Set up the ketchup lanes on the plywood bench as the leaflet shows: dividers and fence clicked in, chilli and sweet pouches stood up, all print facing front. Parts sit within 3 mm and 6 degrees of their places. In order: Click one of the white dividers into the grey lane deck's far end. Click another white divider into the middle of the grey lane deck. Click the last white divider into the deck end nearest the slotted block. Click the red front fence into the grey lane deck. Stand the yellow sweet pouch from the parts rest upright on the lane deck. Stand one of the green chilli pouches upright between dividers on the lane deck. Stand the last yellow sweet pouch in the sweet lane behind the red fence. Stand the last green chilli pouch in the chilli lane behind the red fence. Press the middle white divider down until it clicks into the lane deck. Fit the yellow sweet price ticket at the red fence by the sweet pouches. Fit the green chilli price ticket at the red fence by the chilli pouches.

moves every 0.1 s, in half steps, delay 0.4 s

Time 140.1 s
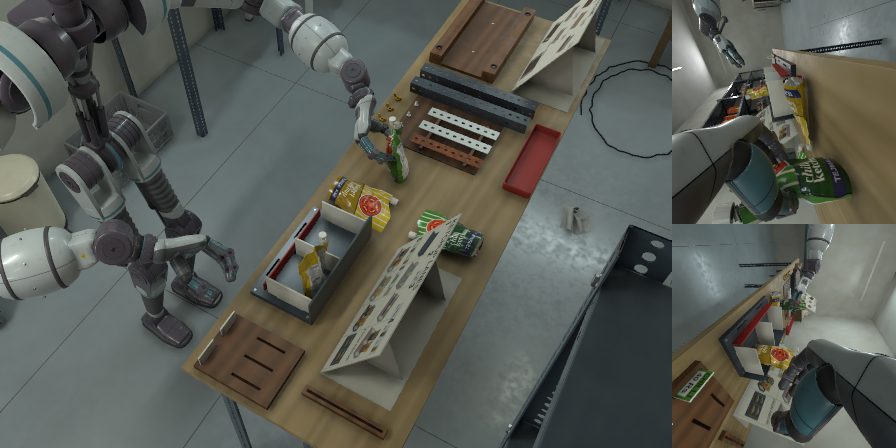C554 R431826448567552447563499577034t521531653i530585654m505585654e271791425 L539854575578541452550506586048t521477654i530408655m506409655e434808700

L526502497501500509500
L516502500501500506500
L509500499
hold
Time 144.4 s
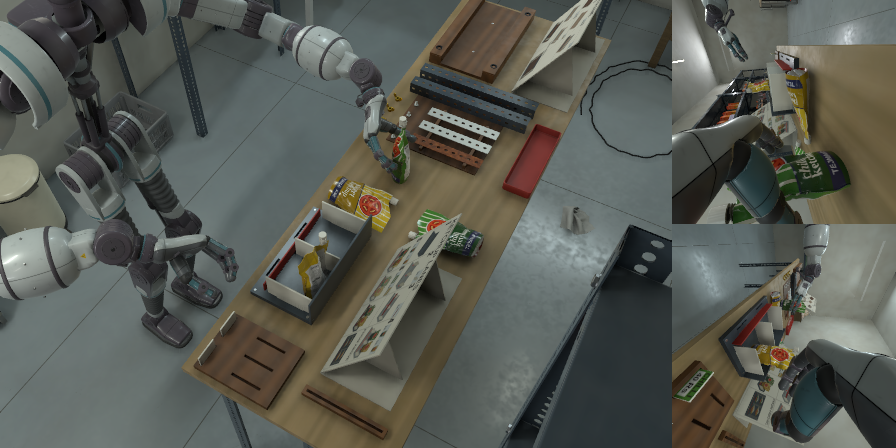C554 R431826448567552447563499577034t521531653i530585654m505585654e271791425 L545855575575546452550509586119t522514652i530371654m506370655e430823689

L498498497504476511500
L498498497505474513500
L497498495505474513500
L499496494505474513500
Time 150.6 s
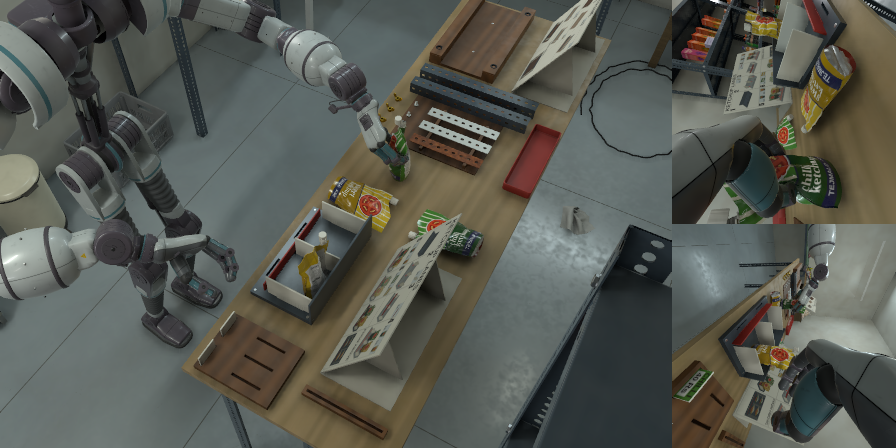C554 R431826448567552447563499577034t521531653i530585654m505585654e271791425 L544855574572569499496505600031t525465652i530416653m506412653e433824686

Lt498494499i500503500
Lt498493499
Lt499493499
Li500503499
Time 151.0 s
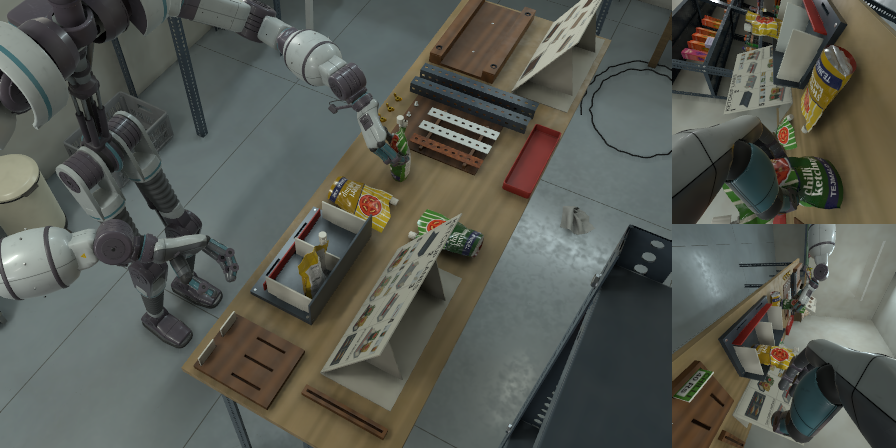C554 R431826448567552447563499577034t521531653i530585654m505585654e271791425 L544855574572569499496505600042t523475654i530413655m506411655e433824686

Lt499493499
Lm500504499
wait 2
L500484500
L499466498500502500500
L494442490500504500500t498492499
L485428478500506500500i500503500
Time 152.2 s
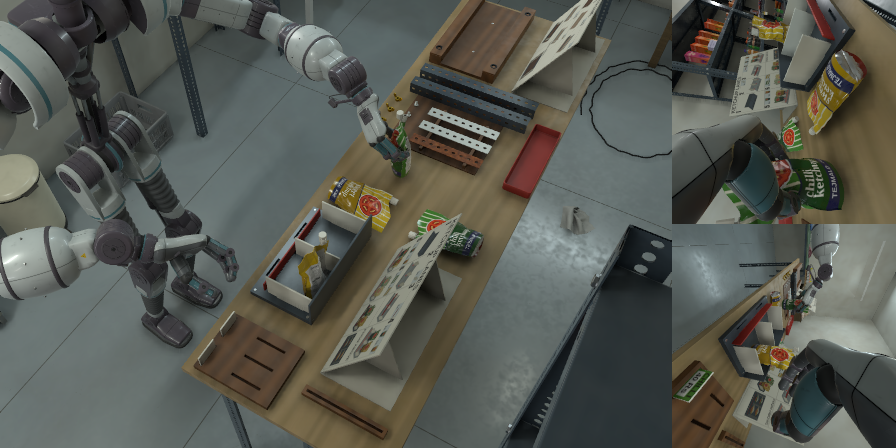C554 R432826448567552447563499577034t521531653i530585654m505585654e271791425 L543847573572569498498505600049t523479654i530411655m505410655e435822687

L443456417498520501500e526508457
L441460414500520500500
L440466412500520500500
L439470410498520501500
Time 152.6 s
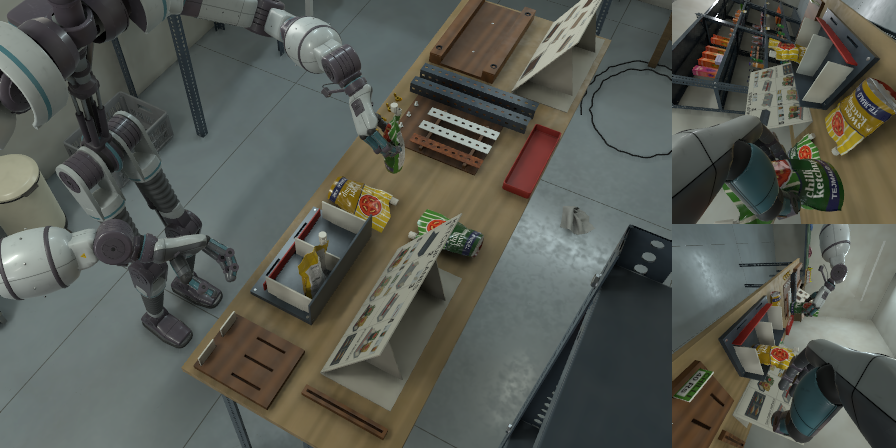C554 R431826448566552446563499577034t521531653i530585654m505585654e271791425 L536832562571570492506505600049t523479654i530411655m505410656e441818684

L439480410499518503500
L439486410499518503500
L439492410500518500500e516524431
L438498409500518500500
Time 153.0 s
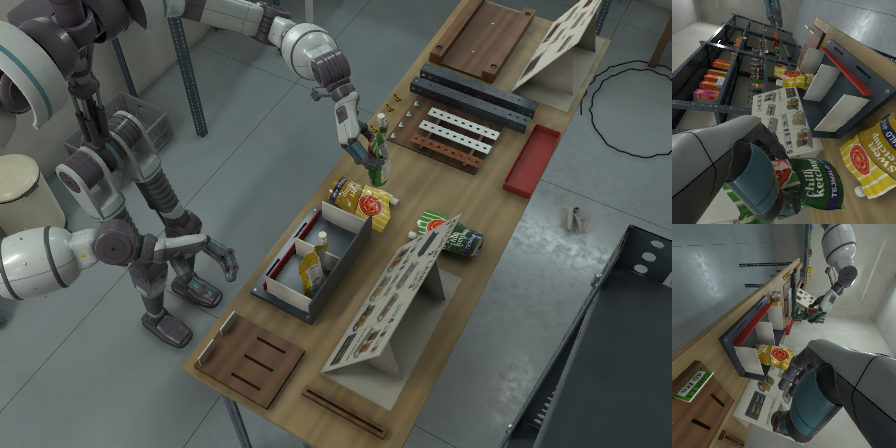C554 R431826448566552446563499577034t521531653i530585654m505585654e271791425 L524824543570570482520505598049t523479654i530411655m505410656e446820675

L438502409498516501500
L441500414498514501500
L452500433498512501500
L466500453500510500500
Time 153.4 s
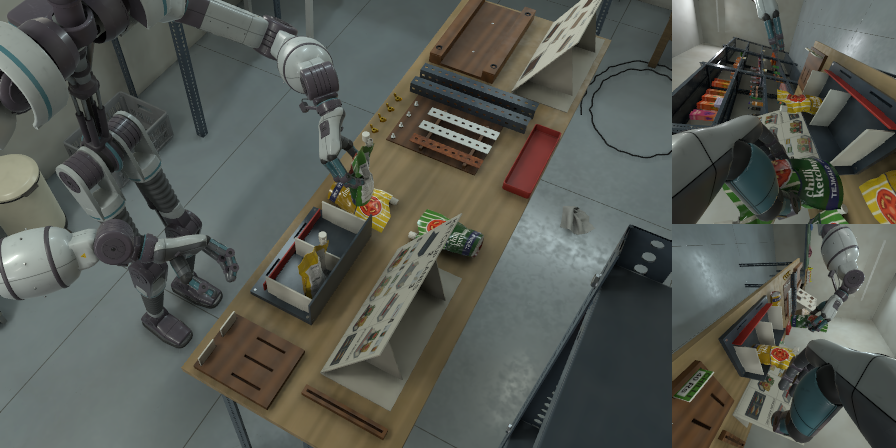C554 R431826448566552446563499577034t521531653i530585654m505585654e271791425 L511822524566570474532505595049t523479654i530411655m505410656e451823662

L482498476
L489498488
L496498498
hold
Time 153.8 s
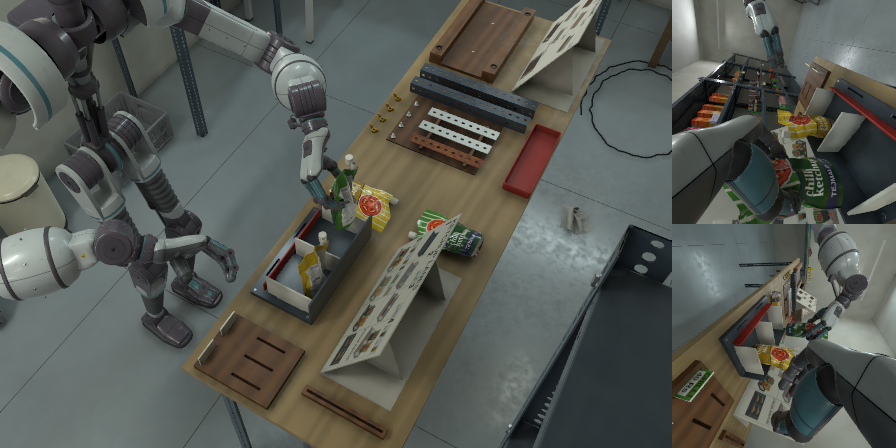C554 R431826447566552446563499577034t521531653i530585654m505585654e271791425 L501823508563571468540506591049t523479654i530411655m505410656e453827649

hold
L500500500500502500500
L503514494500506500500
L505532488500512500500
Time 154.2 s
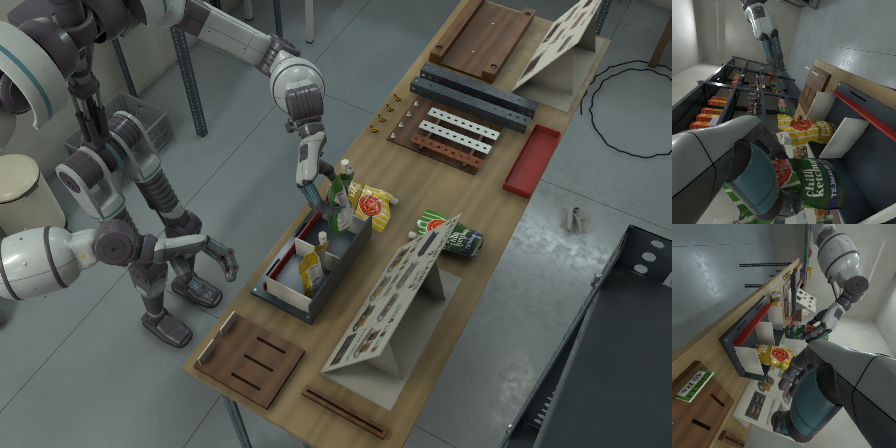C554 R431826448566552447563499577034t521531653i530585654m505585654e271791425 L499823505563571467542506591049t523479654i530411655m505410656e453828645

L505558488500512500500
L504576491500508500500
L502586496500504500500e472528507
L502582499
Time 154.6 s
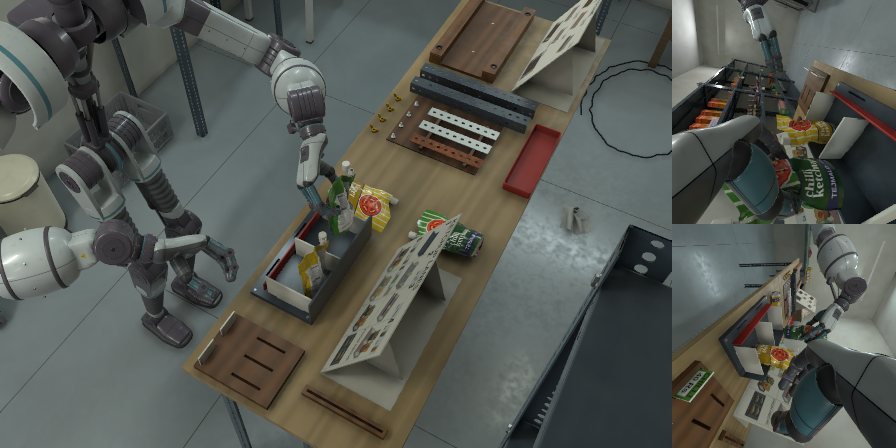C554 R431826448567552447563499577034t521531653i530585654m505585654e271791425 L499825504562571465544506590049t523479654i530411655m505410656e453828646

L498566501
L498548501
L497528499
L498520501
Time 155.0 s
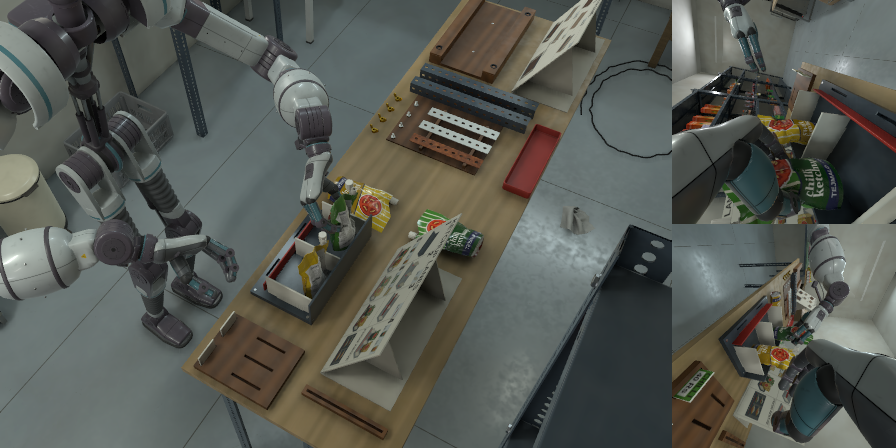C554 R431826448566552447563499577034t521531653i530585654m505585654e271791425 L500841503559571462549506587049t523479654i530411655m505410656e450831647

L500508500
hold
hold
hold
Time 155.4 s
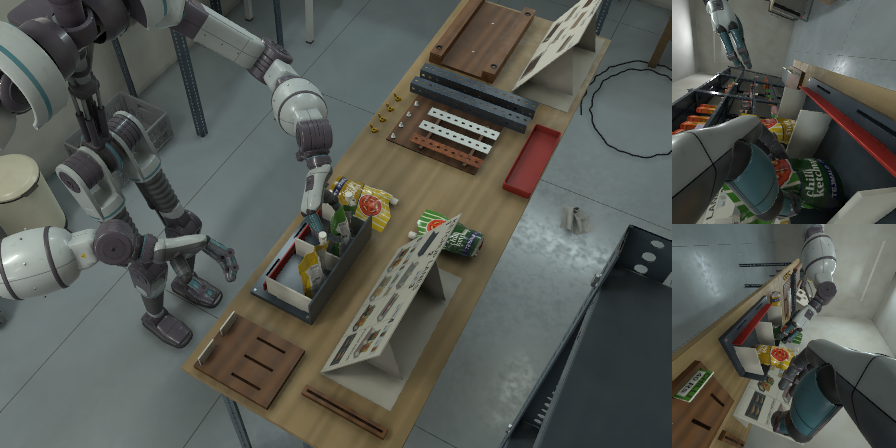C554 R431826448567552447563499577034t521531653i530585654m505585654e271791425 L500851503559571462549506587049t523479654i530411655m505410656e446834648

hold
Lt499493499m501503499
L500498500t499502501i500493502m500493501
L503498501t499521501i500476502m500475501
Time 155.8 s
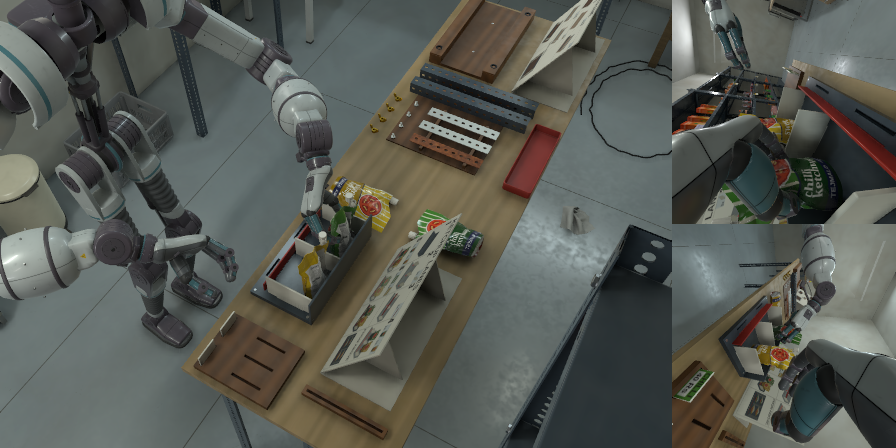C554 R431826448566552447563499577034t521531653i530585654m505585654e271791425 L500852503560571462549506587049t522479654i530411655m505410656e446834648

Lt500529499i500463498m500469500
L505498501t500529496i500469497m500470498
Li500482496m500481497
L505492501t500507498m500491498
L504490502i500499500m500498499
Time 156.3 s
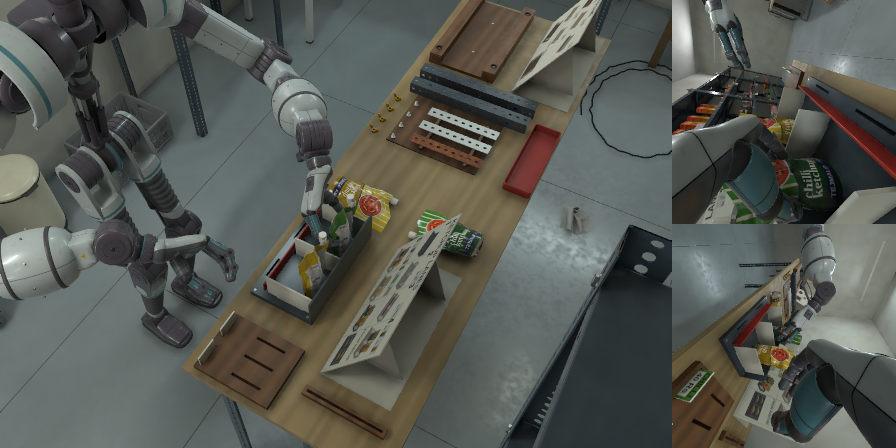C554 R431826448567552447563499577034t521531653i530585654m505585654e271791425 L500851503560571462549506587079t521493656i530395658m505393657e446834648

L504488502
L503488501t500499500
L503486501
L502486499
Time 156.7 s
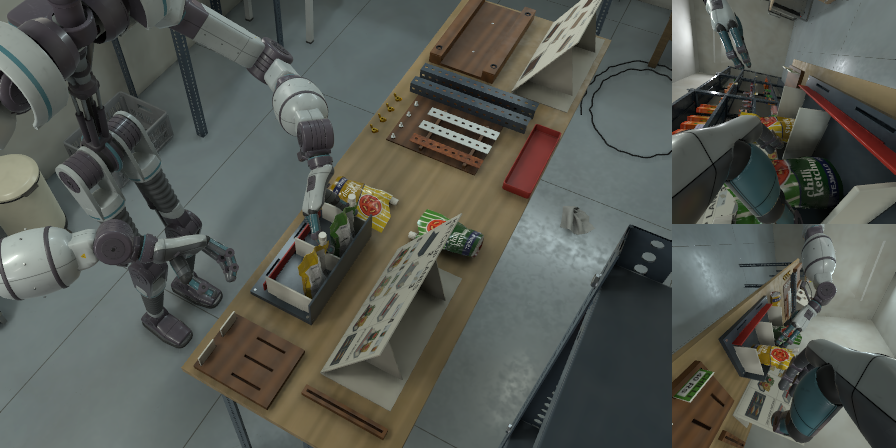C554 R431826448567552447563499577034t521531653i530585654m505585654e271791425 L501851503560571462549506587119t521515651i530372654m505369654e447834648

L500488500
L500490500
L501492502
L500496500
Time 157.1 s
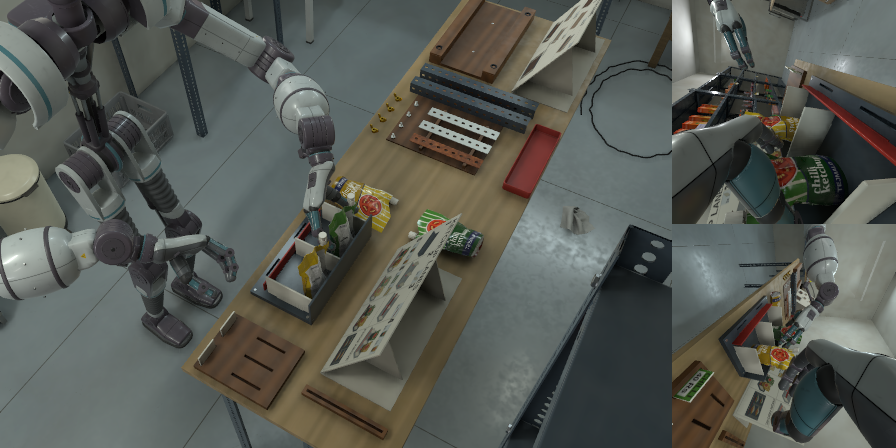C554 R431826448567552447563499577034t521531653i530585654m505585654e271791425 L502848503560571462549506587119t522514652i530370653m505369654e448833648

hold
hold
hold
hold
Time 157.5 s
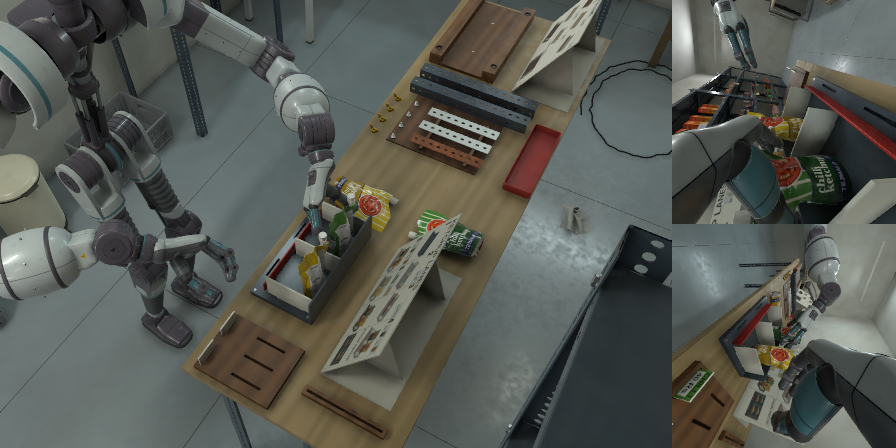C554 R431826448567552447563499577034t521531653i530585654m505585654e271791425 L502846503560571462549506587119t521514652i530370653m505369654e448832648

hold
hold
hold
L498498501
L494492506
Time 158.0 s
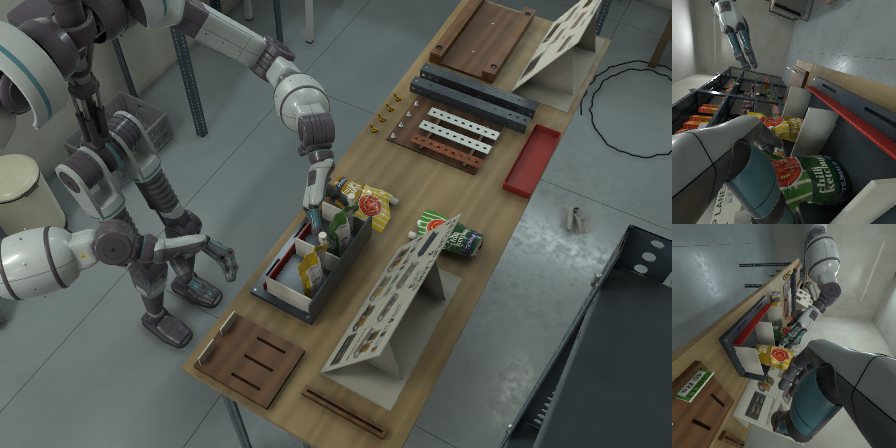C554 R431826448567552447563499577034t521531653i530585654m505585654e271791425 L502846503560571462549506587119t521514652i530370653m505369654e448832648

L487484510
L480476514
L474470515
L475468517
L477472516
L485480511
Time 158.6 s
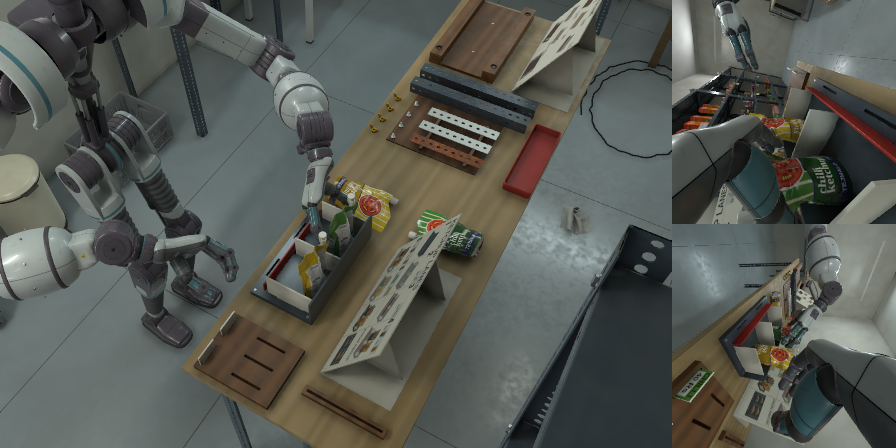C554 R431826448567552447563499577034t521531653i530585654m505585654e271791425 L501844504560571462549506587119t521514652i530370653m505369654e448832649

L491490505
L498496501
hold
hold
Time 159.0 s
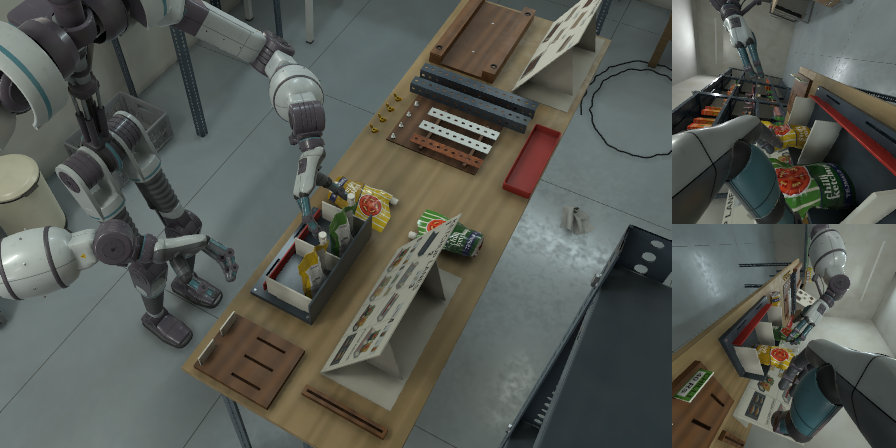C554 R431826448567552447563499577034t521531653i530585654m505585654e271791425 L495838507560571462549506587119t521514652i530370653m505369654e448831652

L492484507
L488468519501500502500
L494462545502500503500e502482536
L506472570504498507500
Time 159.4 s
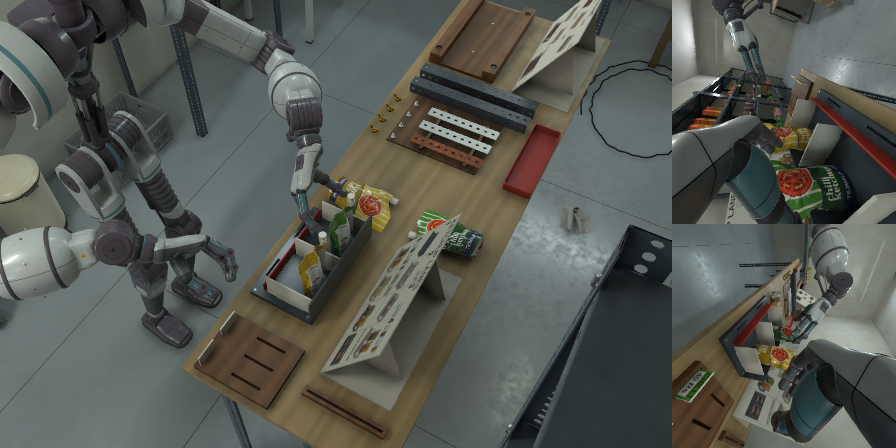C554 R431826448567552447563499577034t521531653i530585654m505585654e271791425 L494837508560571462549506587119t521514652i530370653m505369654e448830653

L520486588505498509500
L532496592505498509500
L538506594508498509500
L541510592510496513500
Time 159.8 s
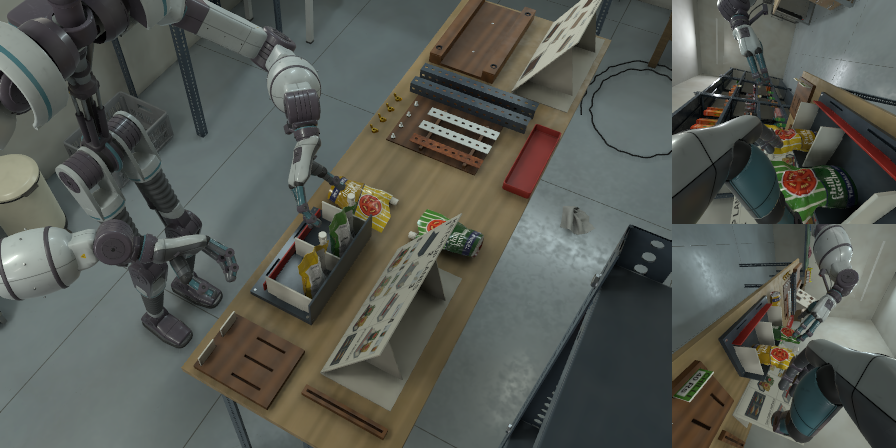C554 R431826447567552447563499577034t521531653i530585654m505585654e271791425 L493832512559571462549506587119t521514652i530370653m505369654e449828656

L548516583513494518500
L554524570516494523500
L556536546518494524500
L554550526519492526500
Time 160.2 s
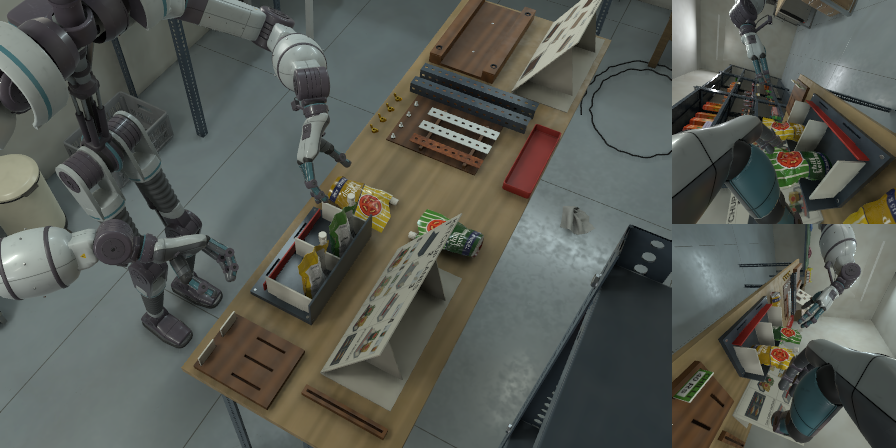C554 R431826448567552447563499578034t521531653i530585654m505585654e271791425 L498831531555576466547505588119t521514652i530370653m505369654e448820672

L543570510515494522500
L532578503511496515500
L516570500
L509548499503498501500
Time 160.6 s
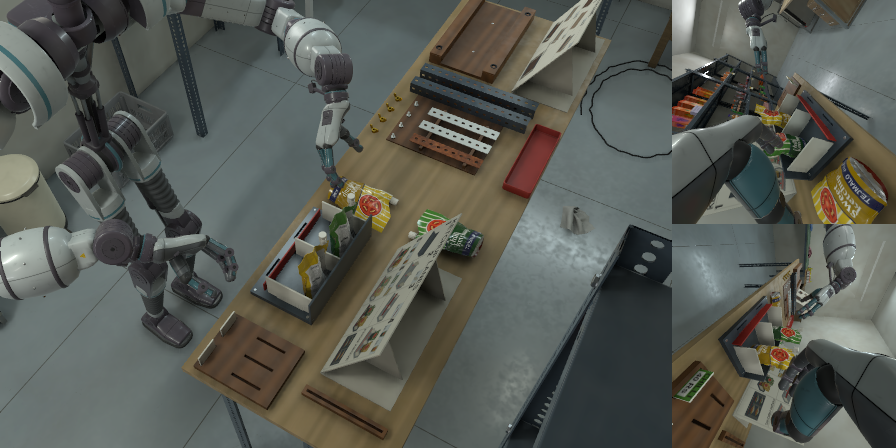C554 R431826448567552447563499577034t521531653i530585654m505585654e271791425 L506834545546585474544503590119t521514652i530370653m505369654e450812679

L503528501
L499516498
hold
hold
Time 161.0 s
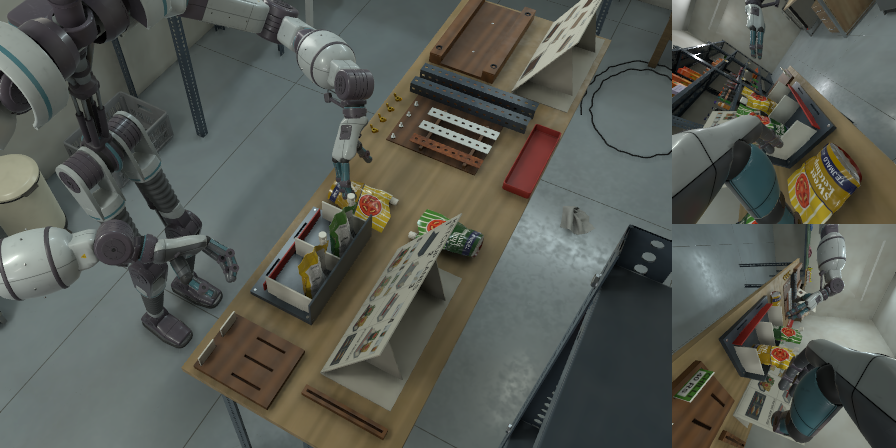C554 R431826447566552447563499577034t521531653i530585654m505585654e271791425 L514850547535592484540501591119t521514652i530370653m505369654e452815673

hold
hold
L506510499504500507500
L513522495506500515500
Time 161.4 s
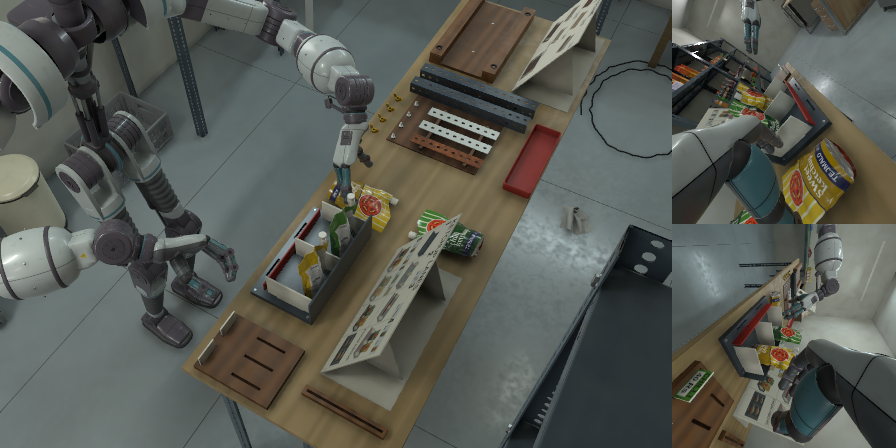C554 R431826448567552447563499577034t521531653i530585654m505585654e271791425 L515854547535592484540500592119t521514652i530370653m505369654e451817672

L521536488509500525500
L525546488514500529500
L519556489512500525500
L512562493509500516500
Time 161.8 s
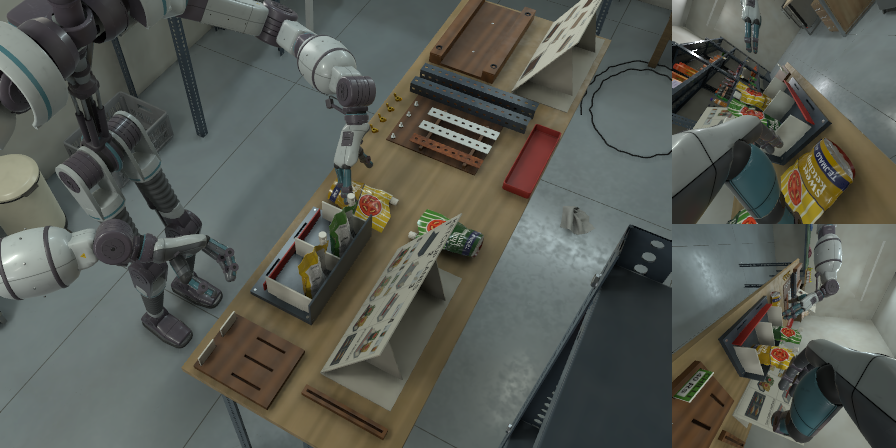C554 R431826448567552446563499577034t521531653i530585654m505585654e271791425 L515856547532594486540500592119t521514652i530370653m505369654e452817671

L505554497504500507500
L503538501
L501518502
hold
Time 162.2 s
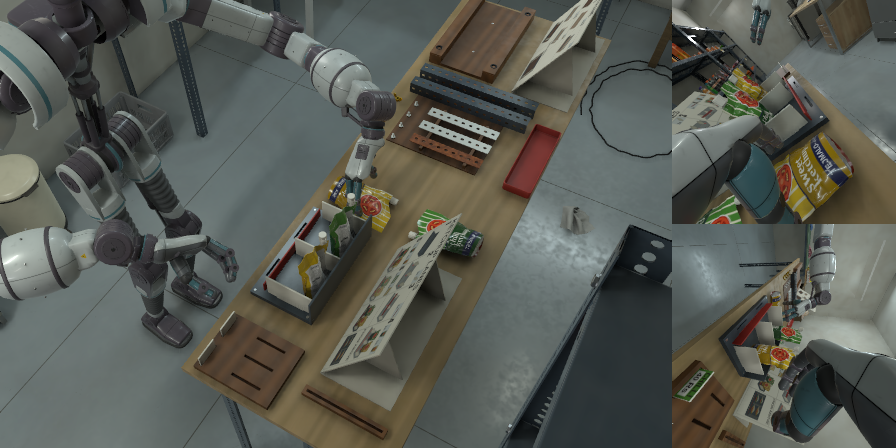C554 R432826447566552446563499577034t521531653i530585654m505585654e271791425 L519866545515599493540500592119t521514652i530370653m505369654e456818660

hold
L500500500
Lt500493502i500504501m500502500
L500498500t500489502i500508501m500506500
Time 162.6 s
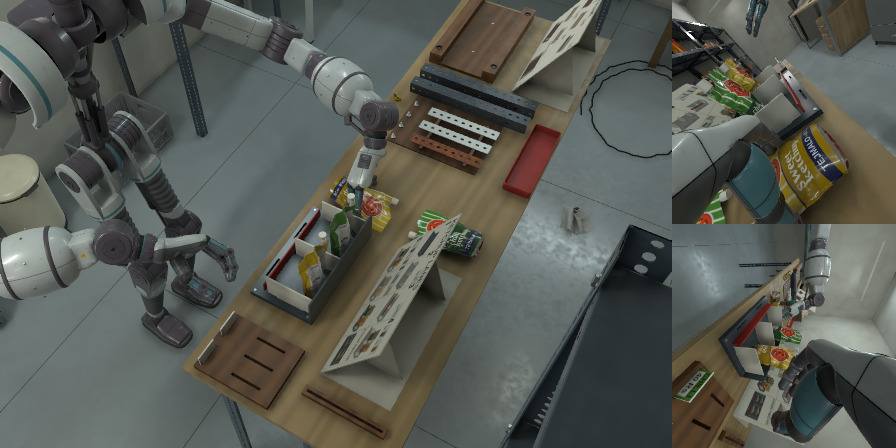C554 R431826448567552447563499577034t521531653i530585654m505585654e271791425 L519873546513599494540500592119t521514652i530370653m505369654e456821656

L500496500t500487501i500510501m500509500
Lt500487500i500511500m500511500
L500502500t500488500i500513500m500512500
Lt499500500i500500501m500513500
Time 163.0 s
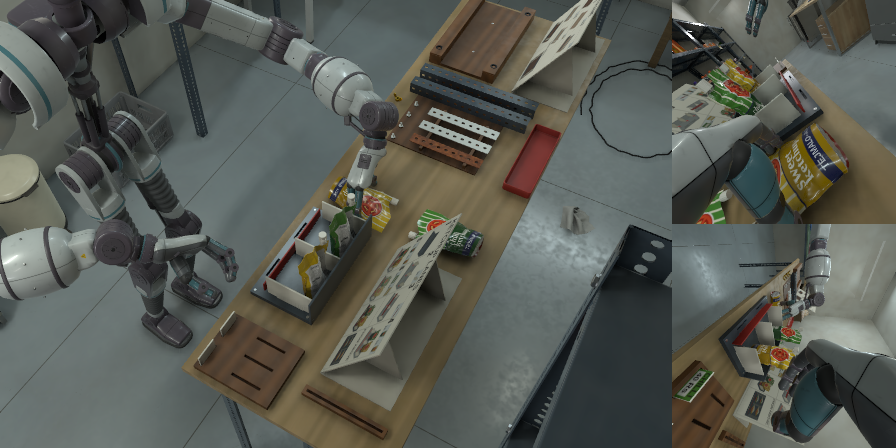C554 R431826448567552447563499577034t521531653i530585654m505585654e271791425 L519873545514599494540500592119t521511652i530372654m505370654e455821657

Li500497501m500513501
Lt500483501i500511501m500504501
L501502502t501467499i500523500m501506500
Lt502455496i500530499m501510499
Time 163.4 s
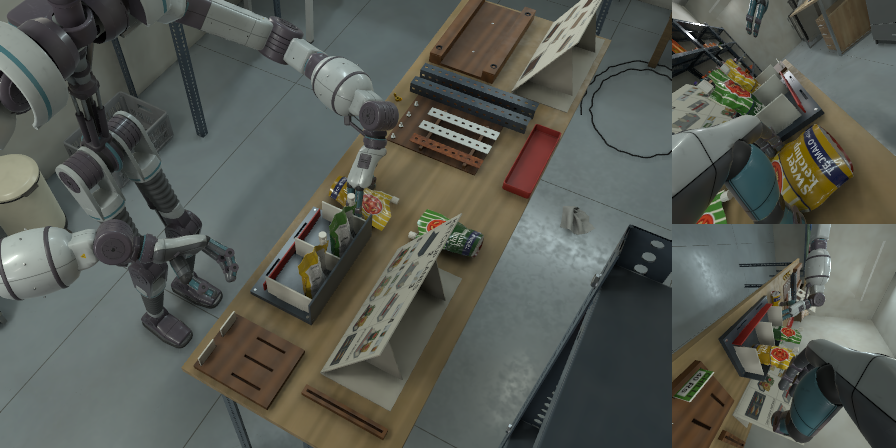C554 R431826448567552447563499577034t521531653i530585654m505585654e271791425 L519873545514599494540500592099t522500653i530383654m505380654e456821657

Lt503461496
Lt504464494i500523497m500514499
Lt503471493i500525496m500516499
Lt503473493i500525496m500517499
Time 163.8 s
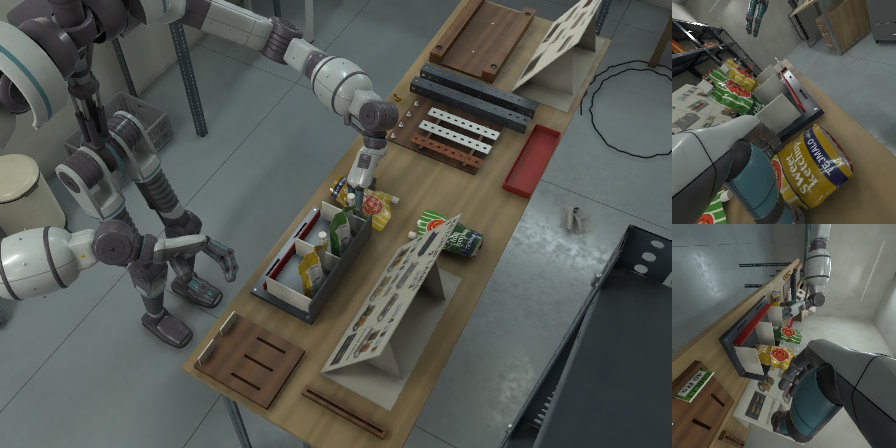C554 R431826448567552447563499577034t521531653i530585654m505585654e271791425 L519873546514599494540500592084t520491653i530391655m506385654e456821657

Lt503474493i500523496m500514499
Lm500511499
Lt502483496i500514497
Lt502490498i500509498m500505500
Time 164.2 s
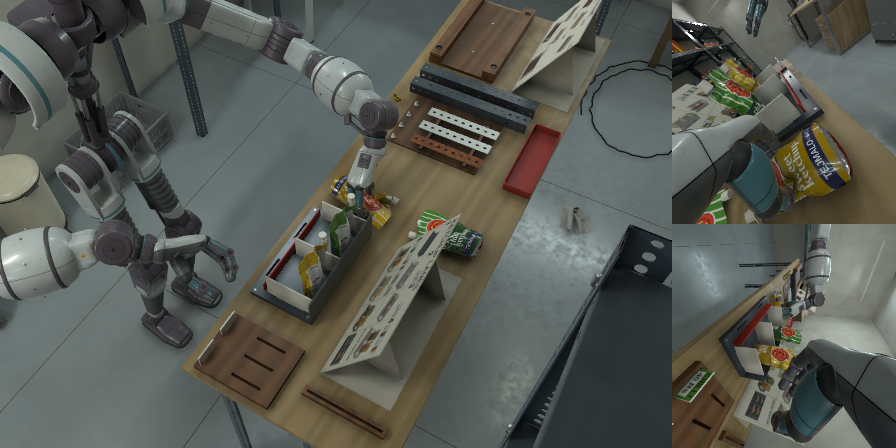C554 R431826448567552447563499577034t521531653i530585654m505585654e271791425 L519873546514599494540500592047t521468651i529404654m506397653e456821657

L498502497t501495499i500506499m500502500
Lt501496500i501504500m499501501
Lt501497500i501504500
L500502500t501497500i501504500m500501500
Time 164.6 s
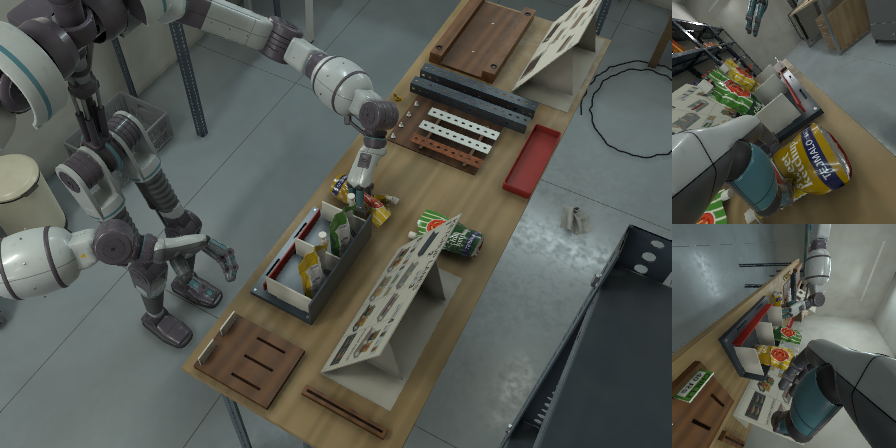C554 R431826448567552447563499577034t521531653i530585654m505585654e271791425 L519873546514599494540500592033t521463651i529413654m506408653e456821657

Lt501496500i500504500
Lt501496499i500504499
Li500504499m500502500
Lt501495499
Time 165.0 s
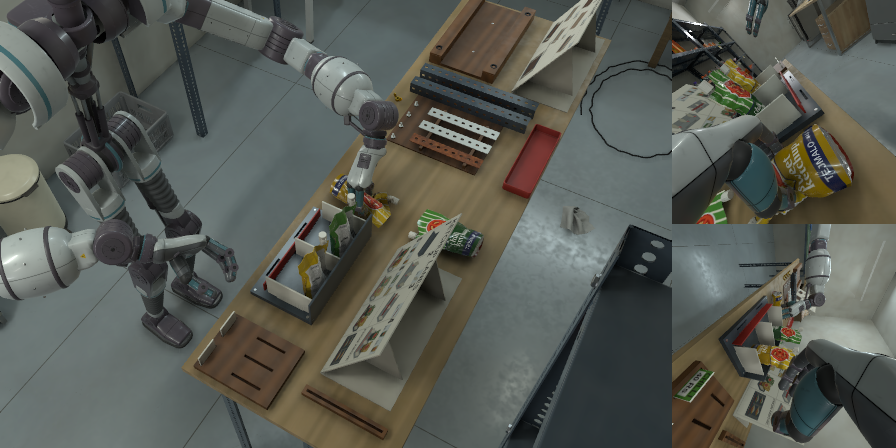C554 R431826448567552447563499577034t521531653i530585654m505585654e271791425 L519872545514599494540500592042t520470653i530409655m506406655e456821657

Lt502495500
hold
hold
Li500505499m500502499
Lt501493499
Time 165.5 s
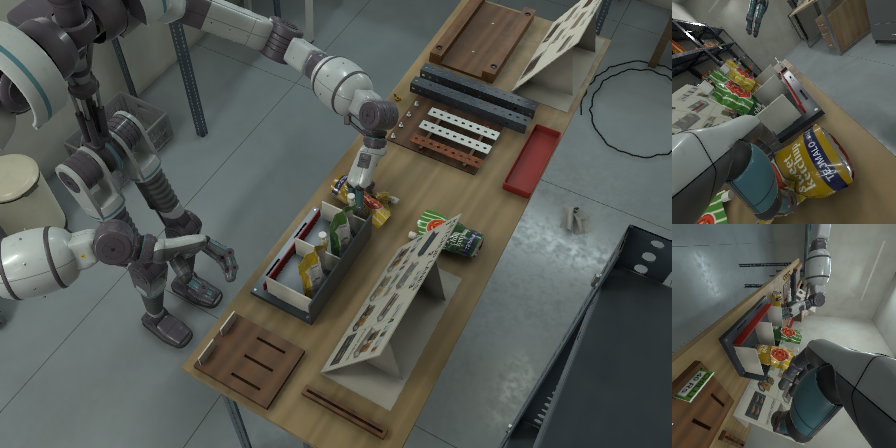C554 R431826448567552447563499577034t521531653i530585654m505585654e271791425 L519872545514599494540500592048t520474653i530407655m506404655e456821657

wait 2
L498490501497500495500
L498478501494500490500t502491499i500507499m499504500
L501470502492500486500t502490499
L506466499491500484500t501489499
L513464495488500479500t500490499
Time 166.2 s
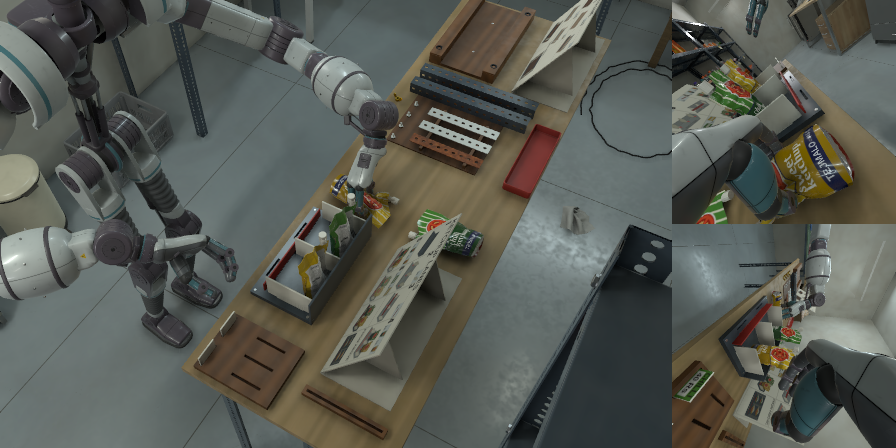C554 R431826448567552447563499577034t521531653i530585654m505585654e271791425 L519872545514599494540500592050t520475654i530407655m506403654e456821657

L521460488485500474500t500492499m500502500
L531460487483500471500t500493499i500505500
L537464484481500467500m500501500
L539470484480500465500t500494499
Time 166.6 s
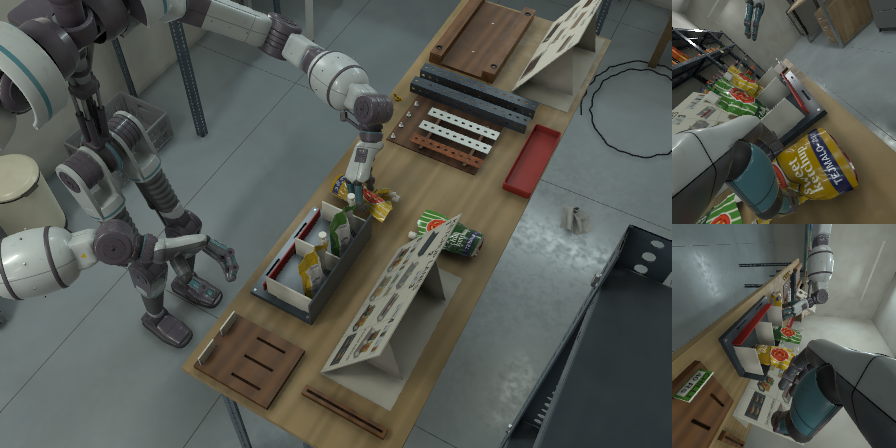C554 R431826448567552447563499577034t521531653i530585654m505585654e271791425 L520867545523597490540500592049t522475654i530407655m506405655e454820661

L537470484480502465500
L535472485482502464500
L532474484482500464500t499493499
L527480487482500464500i500505499
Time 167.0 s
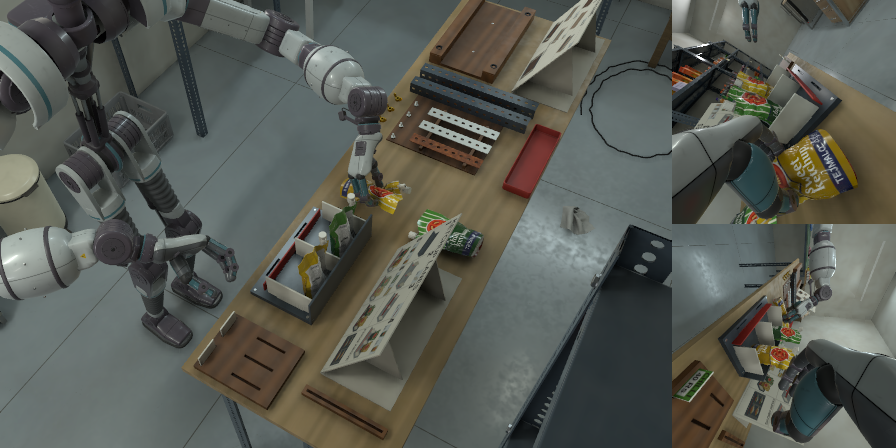C554 R431826448567552447563499577034t521531653i530585654m505585654e271791425 L526860542539590481540502592049t522475654i530406655m506405655e452821665

L520488491480500465500
L498504504482500469500
L472520516485500474500t499493499
L458520524491500480500
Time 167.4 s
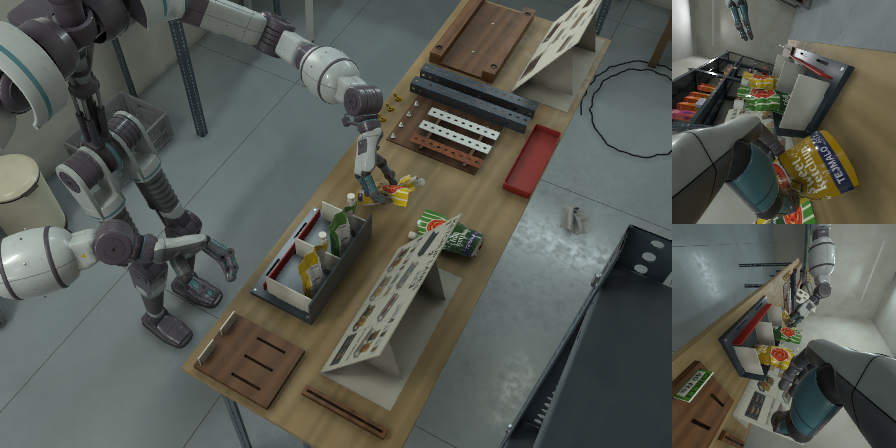C554 R431826448567552447563499577034t521531653i530585654m505585654e271791425 L535853538562572468542504591050t523476654i530406656m506405655e449823667

L460508523495500487500
L464504518495500491500
L470506515496500493500
L476508514495500491500e471508521
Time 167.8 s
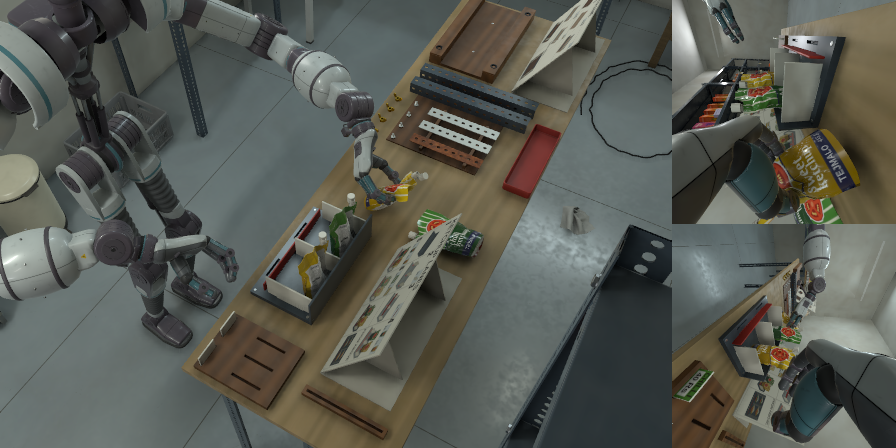C554 R432826447567552447563499577034t521531653i530585654m505585654e271791425 L536853538575553461543506590050t523476654i530406655m506405655e441828671

L479508512495500491500
L484510509496500493500
L491506505
hold
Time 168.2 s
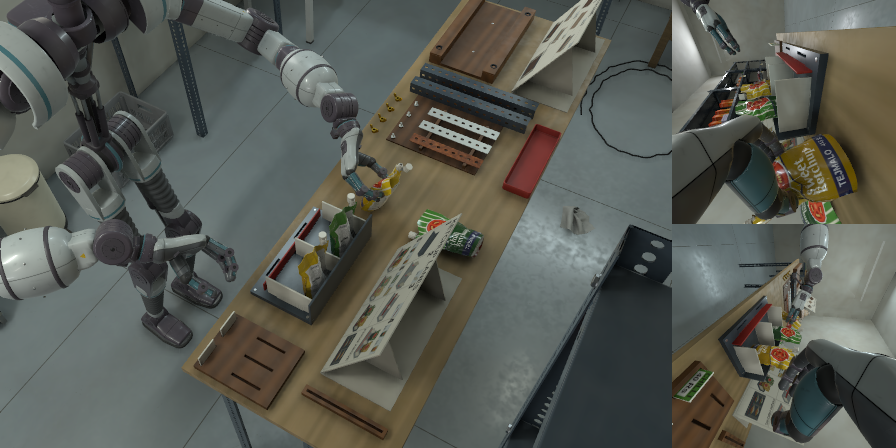C554 R431826448567552447563499577034t521531653i530585654m505585654e271791425 L530853541579546459543506590050t521476654i530406655m506405655e434829678

L500504500
hold
hold
hold
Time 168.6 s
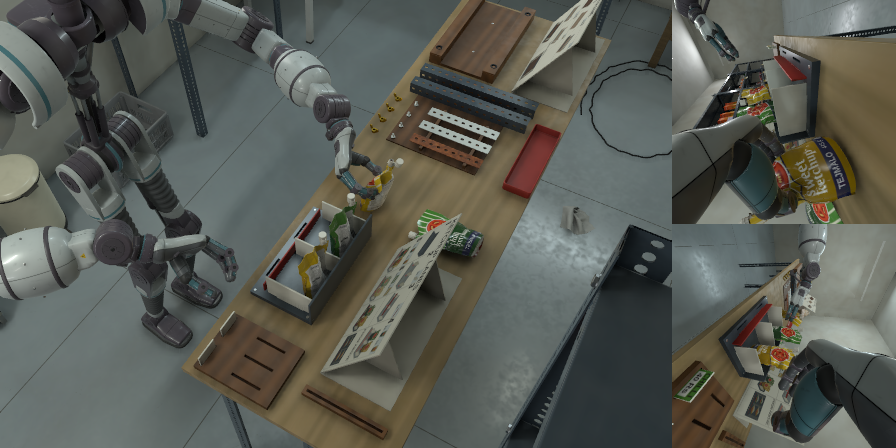C554 R431826448567552447563499577034t521531653i530585654m505585654e271791425 L526854543581539458544506590050t520476654i530406655m506405655e430830681

L495504507499500498500
L487506514495500496500
L484508516495500496500
L486510515495500496500
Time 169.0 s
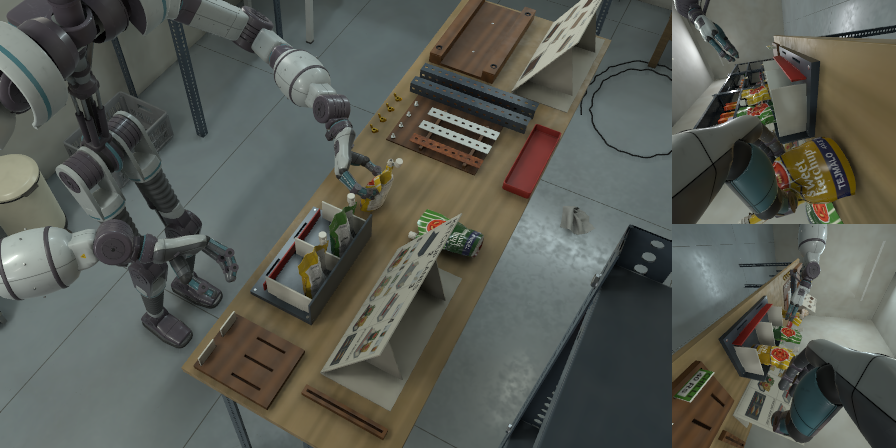C554 R431826448567552447563499577034t521531653i530585654m505585654e271791425 L526854544582539457544506590050t520476654i529406655m506405654e430830682

L491508512
hold
L498506501
hold
